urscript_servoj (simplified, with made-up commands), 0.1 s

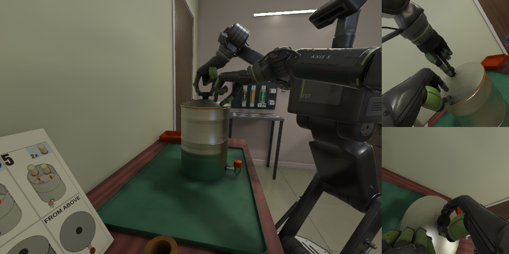R joints 123 24 -110 98 85 -96 112, 514 -135 339, 0 0 -100, 71 -71 0, 30, tips 16 25 124, 24 70 125, 6 72 125, -10 42 56, -22 42 51. L joints 83 33 -78 115 45 -44 47, 491 -62 313, 32 -39 -86, -56 66 -51, 4, tips 16 -33 124, 16 -60 125, 6 -44 75, -10 -40 66, -22 -39 60. Torso joints 471. Base. Camera 766 503 359, -28 -93 -23, -96 28 1
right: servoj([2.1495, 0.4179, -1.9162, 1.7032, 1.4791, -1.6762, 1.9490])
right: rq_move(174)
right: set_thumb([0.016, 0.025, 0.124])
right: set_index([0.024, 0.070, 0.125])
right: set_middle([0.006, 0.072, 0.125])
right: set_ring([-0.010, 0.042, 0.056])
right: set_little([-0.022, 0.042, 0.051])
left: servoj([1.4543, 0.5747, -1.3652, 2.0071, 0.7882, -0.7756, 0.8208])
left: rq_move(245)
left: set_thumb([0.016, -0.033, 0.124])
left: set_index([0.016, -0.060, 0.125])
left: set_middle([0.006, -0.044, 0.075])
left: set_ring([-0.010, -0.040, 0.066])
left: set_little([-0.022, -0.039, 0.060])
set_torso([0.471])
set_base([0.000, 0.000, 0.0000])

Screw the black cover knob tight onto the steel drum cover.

right: servoj([2.1517, 0.4293, -1.9128, 1.7175, 1.4722, -1.6654, 1.9286])
right: rq_move(158)
right: set_thumb([0.016, 0.021, 0.124])
right: set_index([0.024, 0.074, 0.125])
right: set_middle([0.006, 0.076, 0.125])
right: set_ring([-0.010, 0.042, 0.057])
right: set_little([-0.021, 0.042, 0.051])
left: servoj([1.4495, 0.5743, -1.3679, 2.0056, 0.7837, -0.7745, 0.8206])
left: rq_move(226)
left: set_thumb([0.014, -0.026, 0.125])
left: set_index([0.015, -0.061, 0.125])
left: set_middle([0.006, -0.044, 0.074])
left: set_little([-0.021, -0.039, 0.060])
set_base([0.000, 0.000, -0.0003])
